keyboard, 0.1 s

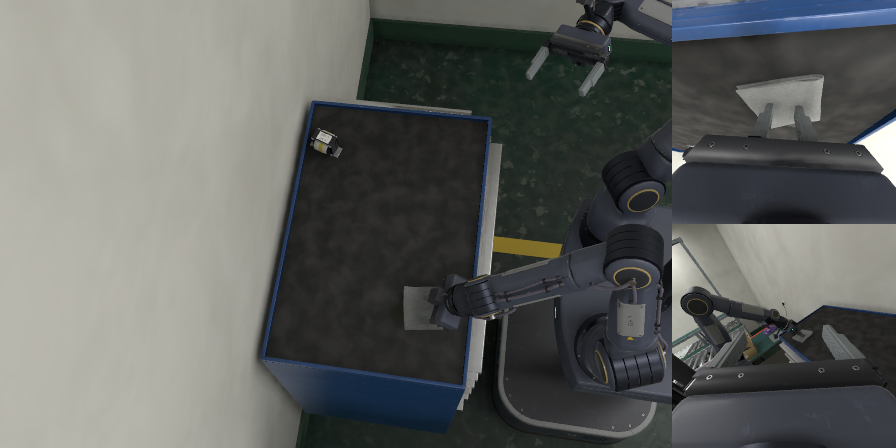R 340 1339 847, -58 7 -81, -76 32 57, 110. L 68 1649 465, -48 86 16, -32 -1 -95, 30. Camera 1667, -8 92 38, 100 8 0

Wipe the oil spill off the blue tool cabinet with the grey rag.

L> a6 w4
